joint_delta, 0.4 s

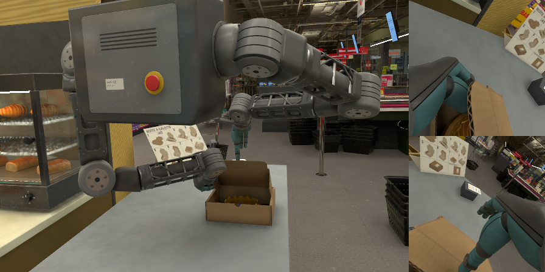R joints 63 42 -91 124 18 -68 75, 468 -36 1069, 16 6 -98, 93 32 17, 96, tips 15 -12 123, 21 106 124, 4 106 126, -12 106 122. L joints -9 -1 -45 101 -59 -85 172, 434 55 959, 88 -11 -46, 9 -92 39, 0, tips 15 -38 123, 21 -51 124, 4 -53 124, -12 -53 120. Torso joints 526. Base. Camera -685 -467 1344, 88 44 -17, 44 -90 -4

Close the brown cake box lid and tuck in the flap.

R489500494502485497506500t500500500m500500500r500500500 L499501500502502502501500t504476490i499512494m501510494r500503499 B500500500
